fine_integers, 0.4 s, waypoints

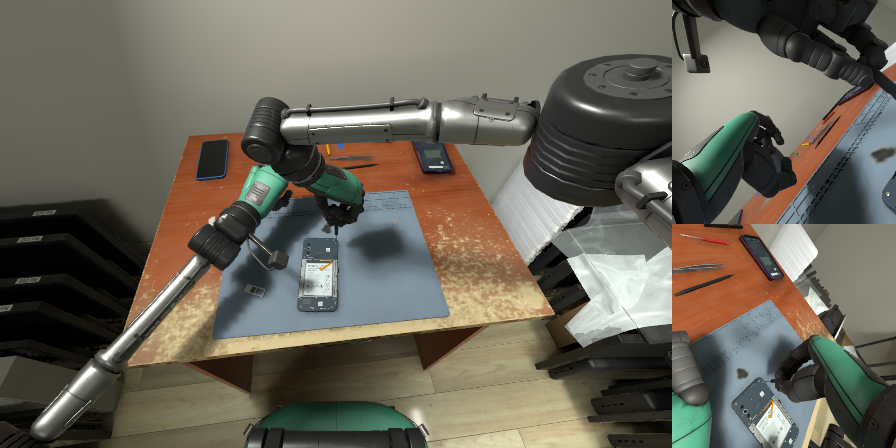R 472 2 846, -13 5 -99, 32 -94 -9, 0, tips 13 38 125, 21 48 122, 4 54 123, -9 33 67, -19 34 62. L 582 95 824, 73 -26 -63, -52 38 -76, 10, tips 17 -29 107, 18 -65 108, 6 -43 74, -10 -40 66, -21 -40 60. Base. Head 0 44. Camera 148 0 1258, 60 0 -80, 0 -100 0
47244,169,84601,-30250,-5000,1793,0,1296,3811,12452,2062,4814,12248,412,5392,12273,-879,3257,6725,-1930,3408,6236,58245,9461,82448,-12074,21020,-8735,1043,1731,-2887,10656,1775,-6536,10808,590,-4324,7389,-966,-3991,6583,-2093,-3952,5952,0,0,0,25,7664

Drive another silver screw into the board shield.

47179,422,84800,-28699,-11178,1986,45,1097,4606,12174,2026,4665,12203,466,4898,12027,-901,3256,6685,-1834,3420,6263,58236,9445,82425,-12076,21023,-8734,1032,1735,-2837,10682,1783,-6472,10797,584,-4333,7409,-972,-4027,6509,-2071,-3952,5967,1,6,3,38,7662
